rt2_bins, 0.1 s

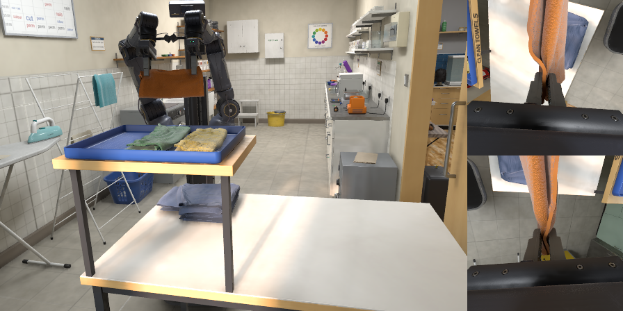R 486 -91 1345, 34 0 -94, 94 0 34, 11. L 486 104 1346, 34 0 -94, -94 0 -34, 9. Base. Camera 2022 353 1415, -96 -6 -27, -6 100 -3

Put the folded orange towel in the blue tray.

0 128 128 128 128 128 128 236 128 127 128 128 128 128 242 128 113 137
